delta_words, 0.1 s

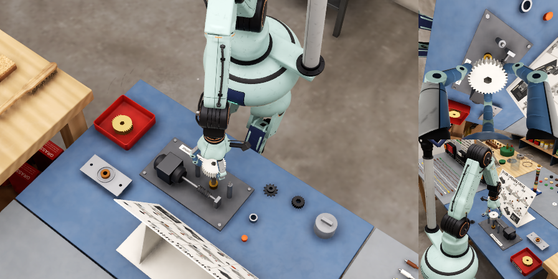R 9 1570 935, 0 100 -1, -60 -1 -80, 64, tips 0 -40 146, 34 19 146, -36 20 146. Base. Camera 1711, 0 84 55, 100 0 0

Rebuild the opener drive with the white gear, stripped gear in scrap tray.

R down 19 tipaway 0 close 15t500512497i484491495m517490495 B500500500
